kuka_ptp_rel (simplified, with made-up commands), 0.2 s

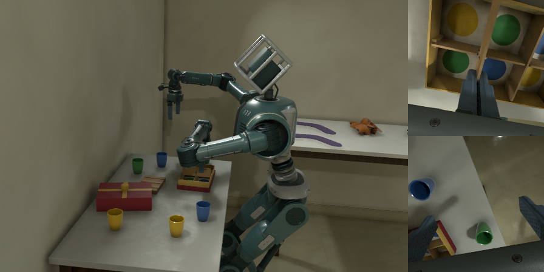R joints 118 64 -107 92 -78 98 -139, 459 -383 240, -1 0 -100, -25 -97 0, 110. L joints 75 9 -88 113 76 -96 96, 299 -39 77, 0 0 -100, -14 -99 0, 2. Torso joints 322. Base. Camera 298 1765 829, 0 -95 -31, -100 -1 5

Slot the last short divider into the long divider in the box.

L: PTP_REL {A1 -1.66, A2 0.18, A3 -1.86, A4 -0.71, A5 -2.36, A6 1.51, A7 -0.54}
L: GRIP(0.0)
